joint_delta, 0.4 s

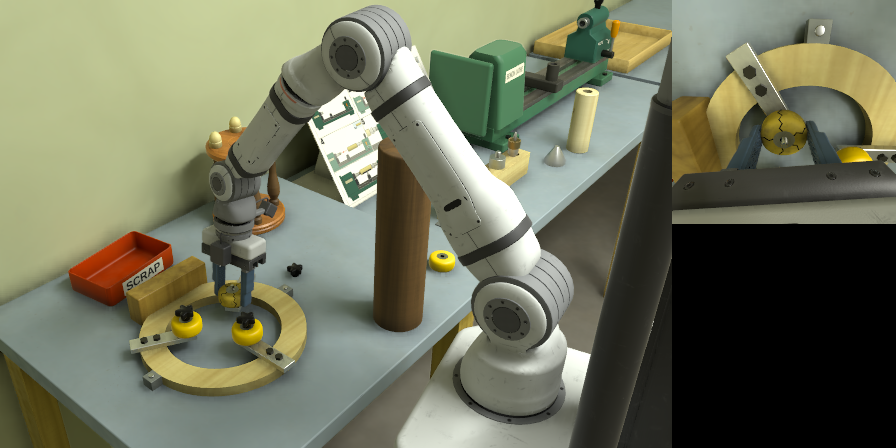R joints 6 35 108 13 38 -101, 576 -19 51, 2 14 -99, -100 10 0, 51. Torso joints 582. Base. Camera -84 821 837, 40 -75 -52, -88 -47 0

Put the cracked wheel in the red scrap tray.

R500461487487548532490 B500500500
